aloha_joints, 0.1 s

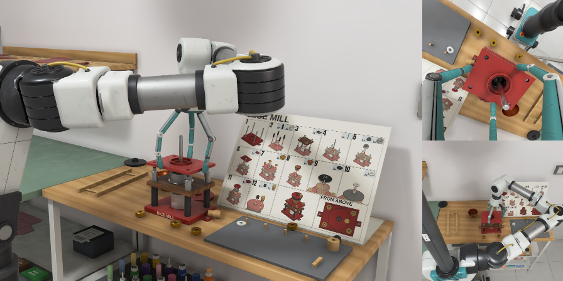R joints 106 67 -93 115 -80 94 142, 423 -253 142, -1 5 -100, 8 100 5, 120, tips 0 -61 200, 59 36 200, -59 36 200. Torso joints 326. Base. Camera -531 -906 471, 83 50 -22, 52 -85 2
[1.856, 1.178, -1.630, 2.003, -1.392, 1.642, 2.482, 0.69, 0.000, -0.061, 0.200, 0.059, 0.036, 0.200, -0.059, 0.036, 0.200, 0.326, 0.000, 0.000, 0.000]

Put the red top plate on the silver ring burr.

[1.843, 1.182, -1.634, 2.005, -1.403, 1.628, 2.479, 0.60, -0.001, -0.055, 0.200, 0.027, 0.028, 0.199, -0.027, 0.029, 0.199, 0.326, 0.000, 0.000, 0.000]
